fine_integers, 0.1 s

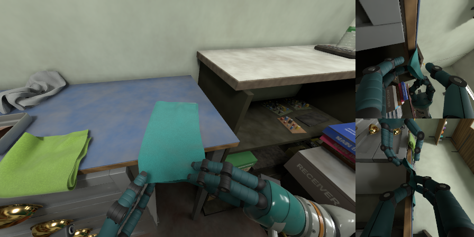R 290 -75 826, 56 82 5, -9 0 100, 0, tips 0 -6 146, 12 6 147, -12 7 148. L 306 27 805, 76 -60 25, -32 -1 95, 44, tips 0 31 145, 12 -30 146, -12 -30 147. Base. Head -11 40. Camera 191 -17 1052, 75 -15 -65, -20 -98 0
28973,-7521,82635,4929,18172,18768,0,0,-593,14627,1152,606,14705,-1152,700,14783,30575,2666,80526,12941,4659,9366,4383,0,3115,14531,1151,-2990,14640,-1152,-2966,14685,0,0,0,-2003,7016

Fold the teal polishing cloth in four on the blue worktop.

28963,-7529,82628,4931,18172,18769,0,0,1403,13542,1152,-844,13970,-1152,-1009,13934,31457,1978,80524,12961,4677,9374,4388,0,3072,14529,1152,-2985,14708,-1151,-2923,14679,4,-12,0,-2005,7010
